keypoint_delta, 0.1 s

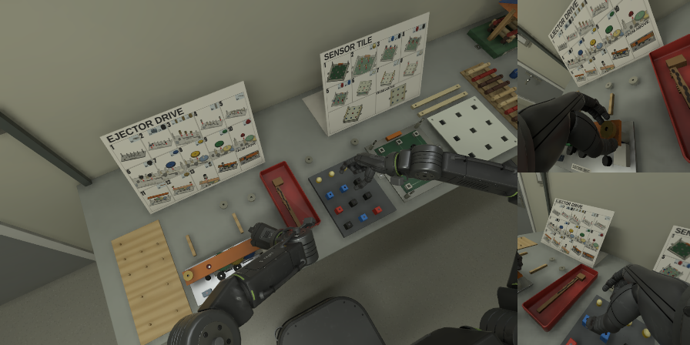R 259 777 331, -41 87 -29, -59 -1 81, 32, tips 13 9 105, 12 70 105, 5 36 62, -8 34 56, -18 33 50. L 18 858 181, 0 100 0, 87 0 -50, 30, tips 12 -18 104, 20 -61 105, 6 -61 105, -8 -34 55, -18 -32 50. Base. Camera 940, 0 91 41, 100 0 0

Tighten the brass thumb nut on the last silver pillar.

R499500500503500496497500503t500500500i500500500m500500500r500500500l500500500 L500500500503501497495501501t500500500i500500500m500501499r500500499l500500500 B500500500
